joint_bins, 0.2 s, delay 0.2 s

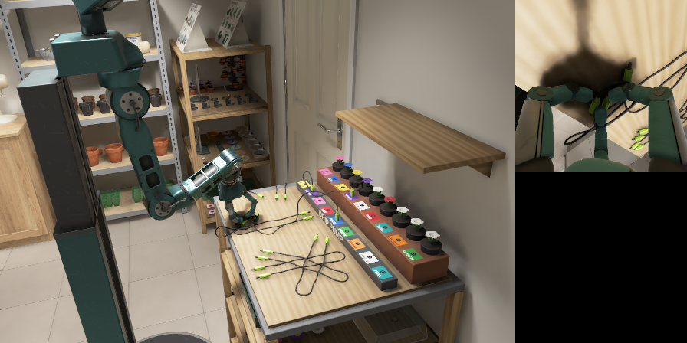R joints -11 0 115 25 -114 82, 390 63 19, 25 -23 -94, 42 -85 32, 25, tips 0 -22 136, 18 10 137, -18 10 136. Torso joints 734. Base. Camera 126 -1185 808, 23 87 -43, 96 -28 -5

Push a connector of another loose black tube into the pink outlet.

128 128 128 128 128 128 44 128 128 128 128 128 128 128 128 128 128 128 128 128
